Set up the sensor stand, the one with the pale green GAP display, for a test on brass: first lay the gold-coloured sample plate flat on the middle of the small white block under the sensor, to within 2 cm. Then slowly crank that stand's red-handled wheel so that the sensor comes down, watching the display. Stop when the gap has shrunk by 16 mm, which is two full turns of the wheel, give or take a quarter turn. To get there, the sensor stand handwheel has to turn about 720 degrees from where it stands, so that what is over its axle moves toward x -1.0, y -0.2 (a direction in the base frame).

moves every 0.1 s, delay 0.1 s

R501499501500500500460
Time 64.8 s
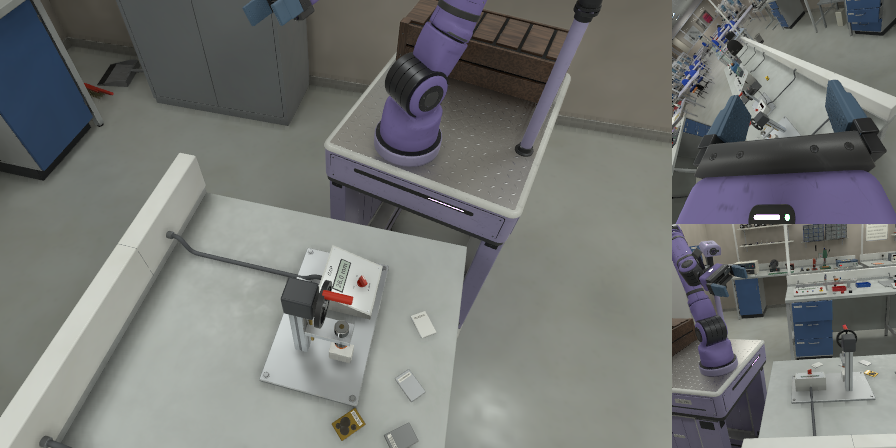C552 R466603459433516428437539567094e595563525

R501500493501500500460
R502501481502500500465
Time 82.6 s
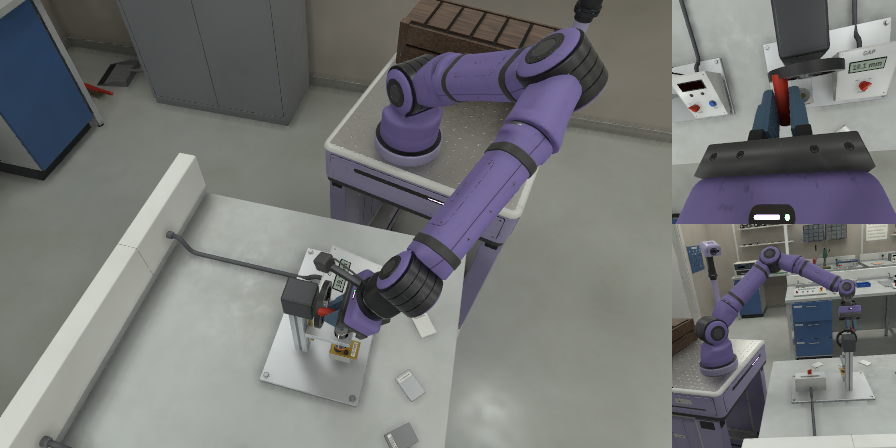C552 R501678344446583515526500596016e590600411

R505485519
R505489520
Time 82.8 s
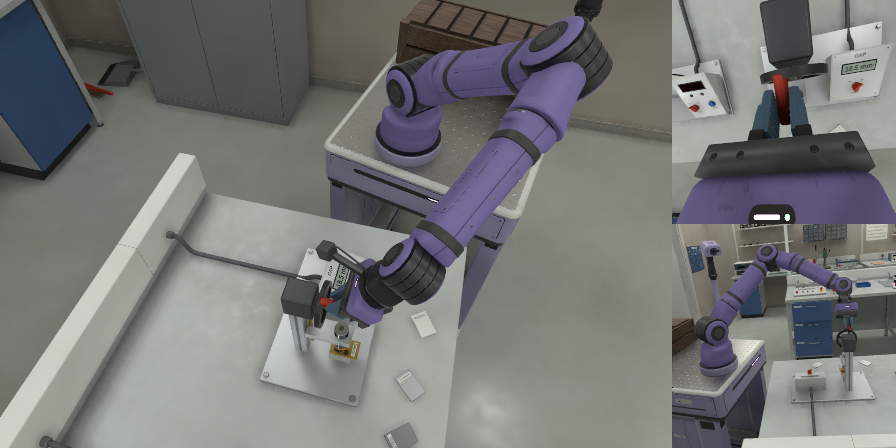C552 R502675348446583515526500596016e592597414

R506495520
R506500520
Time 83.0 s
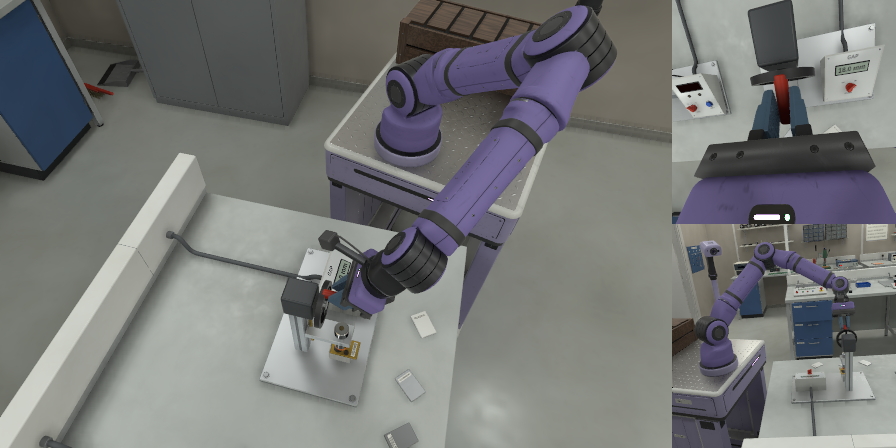C552 R503675351446583514526501596016e593594417

R505507519
R505513518
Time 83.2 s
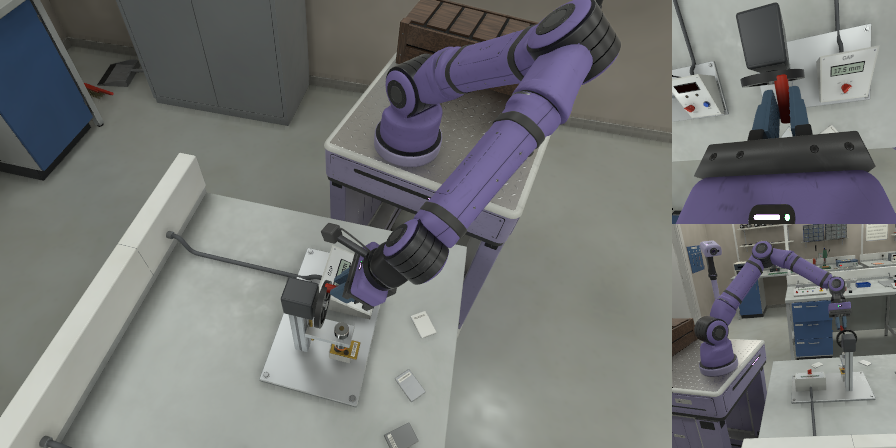C552 R504676356446583514526501596016e595592420

R504519513
R503523510
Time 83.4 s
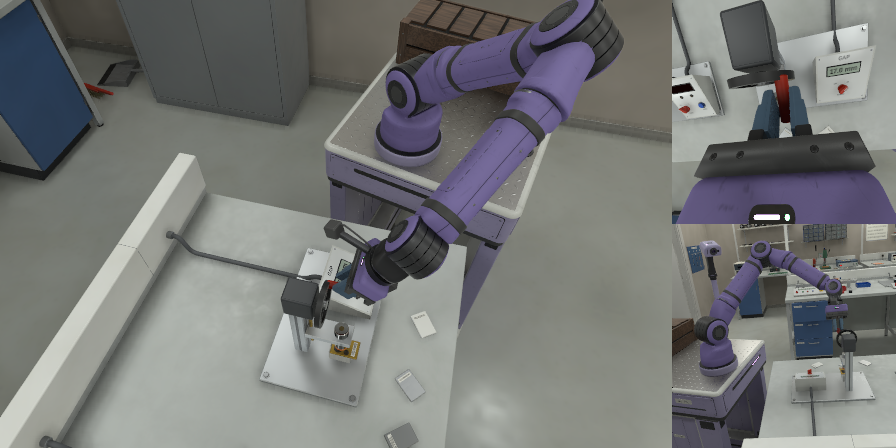C552 R505679358446583514526501596016e597593420

R501526505
R500526500
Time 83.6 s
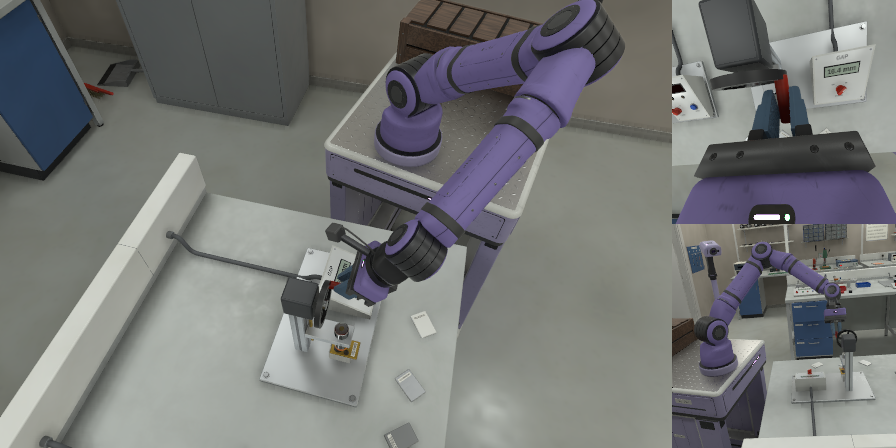C552 R505684359446583514526500596016e597595419

R499525494
R498523490
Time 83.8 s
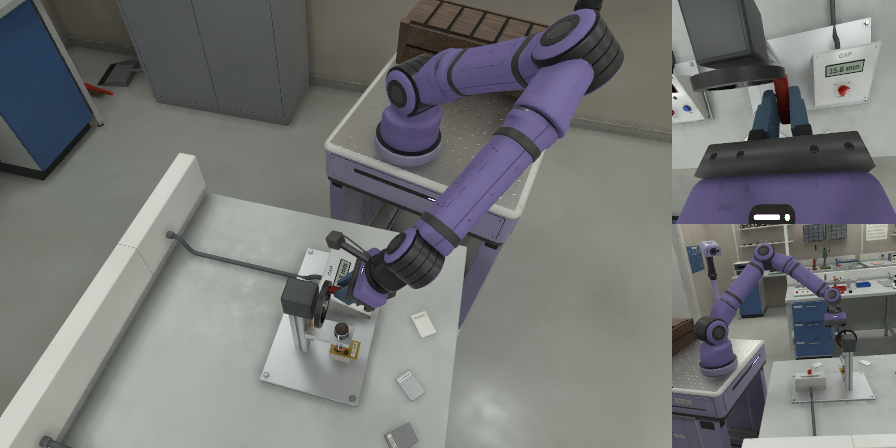C552 R505688359446583515526500596016e597596417

R496519486
R496515483
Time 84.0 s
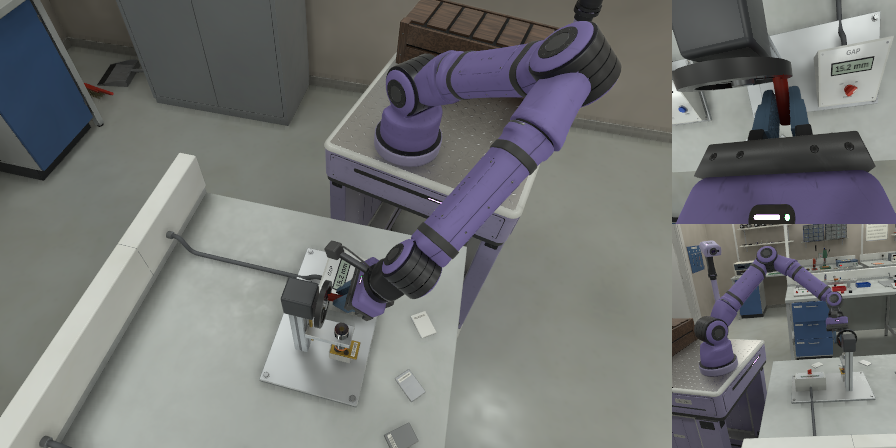C552 R504694356446583515526500596016e596601413

R495509482
R495505480
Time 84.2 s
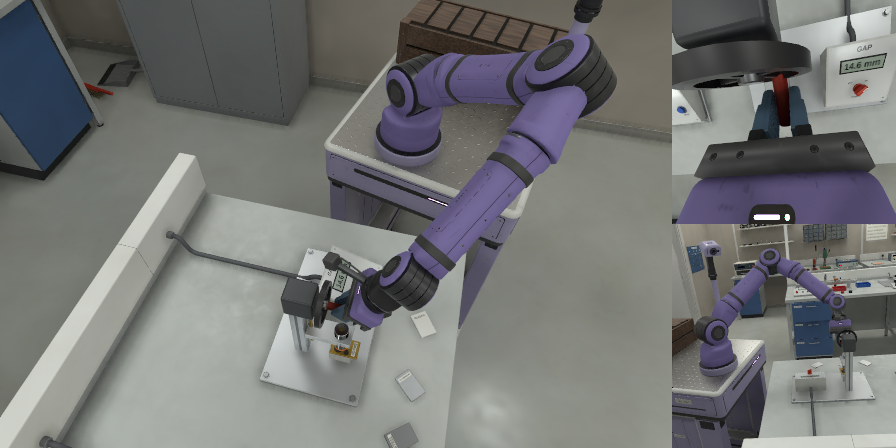C552 R503696352446583515526500596016e594604410

R495499481
R495493481
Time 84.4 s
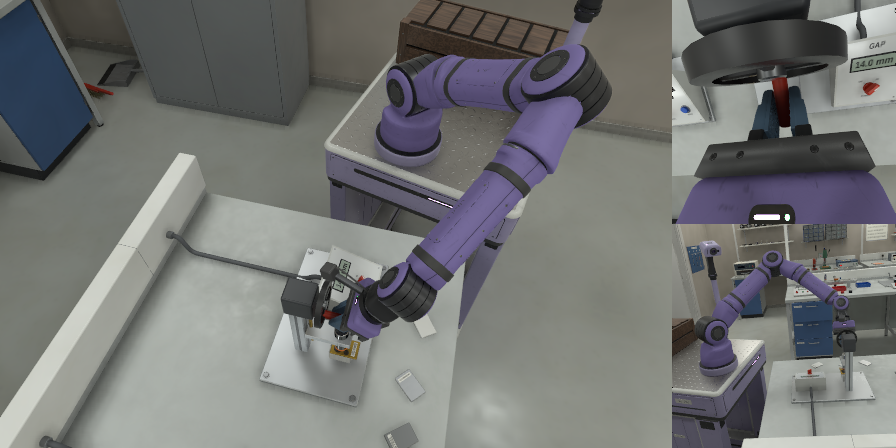C552 R503697349446583515526500596016e594605408

R495488483
R496483486
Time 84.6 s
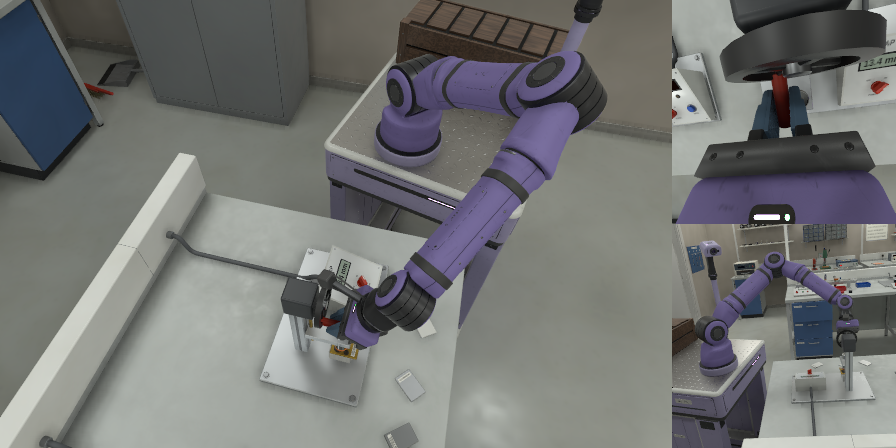C552 R501695344446583515526500596016e591607406

R497479490
R498476494
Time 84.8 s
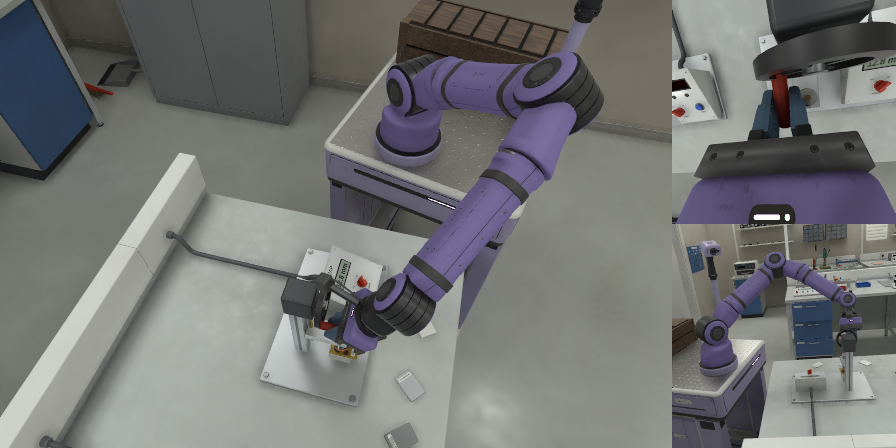C552 R501692342446583515526500596016e590607406

R500476499
R501474502
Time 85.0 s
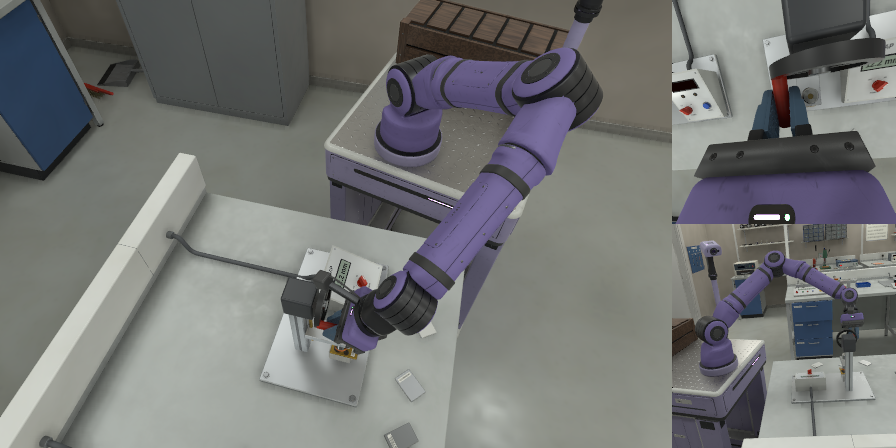C552 R500686341446583515526500596016e589604407

R502475506
R503476510
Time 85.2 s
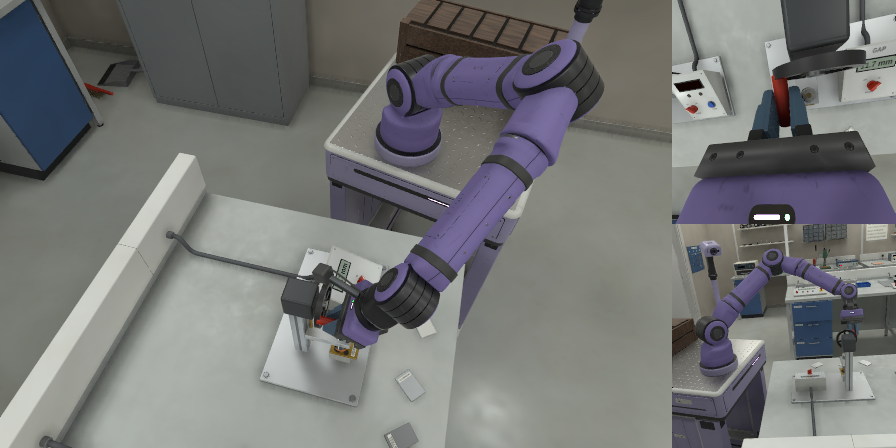C552 R501681342446583515526500596016e590602409

R504479513
R504481516
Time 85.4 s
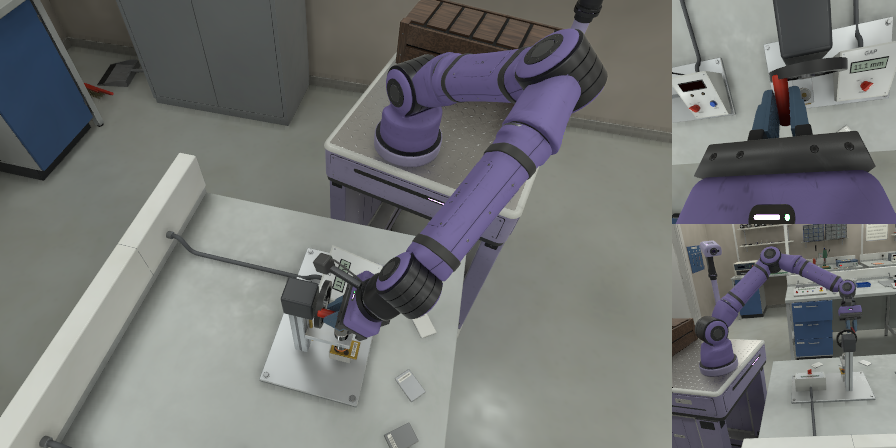C552 R501677344446583515526500596016e591599412

R504486515
R504489514
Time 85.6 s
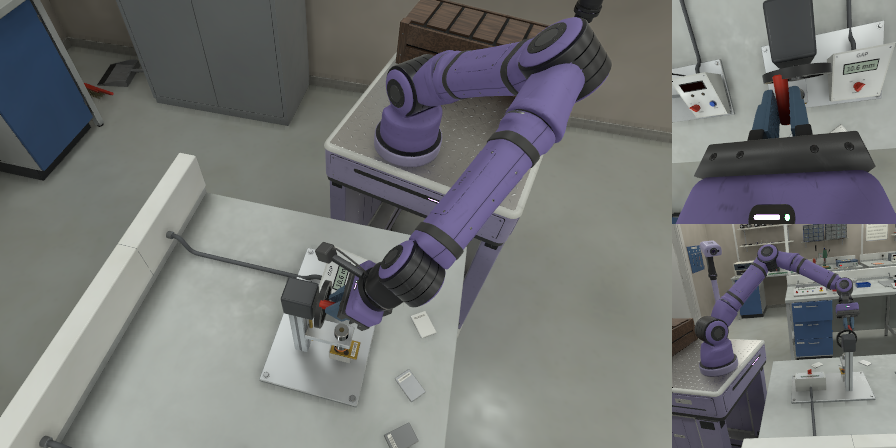C552 R502676347446583514526500596016e591597414

R503493510
R502494507
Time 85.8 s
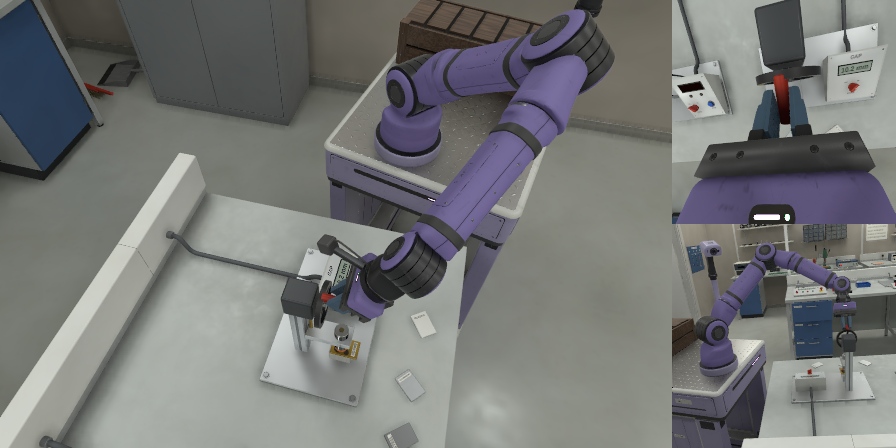C552 R503675349446583514526501596016e592595416

R502495506
hold
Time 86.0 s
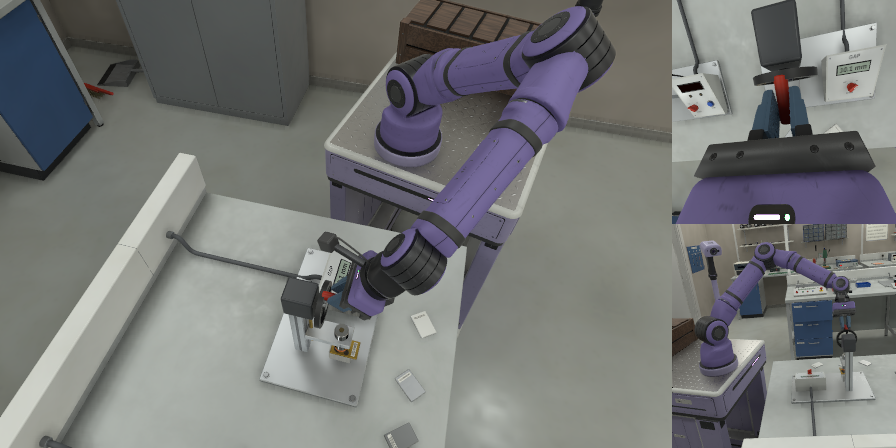C552 R503674350446583514526501596016e593594417

hold
hold
